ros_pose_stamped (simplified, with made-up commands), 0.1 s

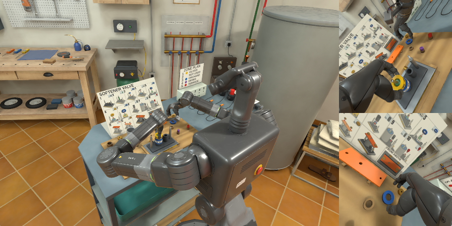R 607 -210 58, 0 0 -100, 100 5 0, 61, tips 15 8 124, 24 85 126, 6 85 125, -10 40 66, -22 39 59. L 462 10 111, 0 0 -100, -89 45 0, 38, tips 14 -16 124, 24 -69 126, 6 -69 125, -10 -43 56, -22 -42 51. Base. Camera -308 538 908, 65 -51 -57, -60 -80 3
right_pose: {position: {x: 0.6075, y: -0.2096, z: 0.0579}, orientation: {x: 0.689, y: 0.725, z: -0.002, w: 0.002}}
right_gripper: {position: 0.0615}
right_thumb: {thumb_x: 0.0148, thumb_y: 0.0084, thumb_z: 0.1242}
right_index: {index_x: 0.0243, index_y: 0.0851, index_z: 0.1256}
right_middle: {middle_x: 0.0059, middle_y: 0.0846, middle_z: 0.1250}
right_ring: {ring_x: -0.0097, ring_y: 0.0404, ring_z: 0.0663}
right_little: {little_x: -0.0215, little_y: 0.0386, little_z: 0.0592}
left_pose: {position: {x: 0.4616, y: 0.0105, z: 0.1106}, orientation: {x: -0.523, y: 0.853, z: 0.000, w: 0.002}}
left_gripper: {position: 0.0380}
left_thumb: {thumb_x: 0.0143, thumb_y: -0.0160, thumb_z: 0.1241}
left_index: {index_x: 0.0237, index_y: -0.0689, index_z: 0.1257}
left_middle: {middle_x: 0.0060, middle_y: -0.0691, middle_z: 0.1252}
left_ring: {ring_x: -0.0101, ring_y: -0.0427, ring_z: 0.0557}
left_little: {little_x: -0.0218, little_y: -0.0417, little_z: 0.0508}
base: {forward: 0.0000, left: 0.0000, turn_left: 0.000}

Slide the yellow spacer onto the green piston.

right_gripper: {position: 0.0616}
right_thumb: {thumb_x: 0.0147, thumb_y: 0.0083, thumb_z: 0.1241}
right_index: {index_x: 0.0241, index_y: 0.0845, index_z: 0.1252}
right_middle: {middle_x: 0.0058, middle_y: 0.0844, middle_z: 0.1250}
right_ring: {ring_x: -0.0097, ring_y: 0.0397, ring_z: 0.0656}
right_little: {little_x: -0.0213, little_y: 0.0386, little_z: 0.0592}
left_pose: {position: {x: 0.4615, y: 0.0101, z: 0.1018}, orientation: {x: -0.523, y: 0.852, z: 0.000, w: 0.002}}
left_gripper: {position: 0.0230}
left_thumb: {thumb_x: 0.0150, thumb_y: -0.0280, thumb_z: 0.1223}
left_index: {index_x: 0.0228, index_y: -0.0620, index_z: 0.1245}
left_middle: {middle_x: 0.0060, middle_y: -0.0631, middle_z: 0.1242}
left_ring: {ring_x: -0.0103, ring_y: -0.0430, ring_z: 0.0554}
left_little: {little_x: -0.0214, little_y: -0.0417, little_z: 0.0508}
base: {forward: 0.0001, left: 0.0001, turn_left: 0.000}
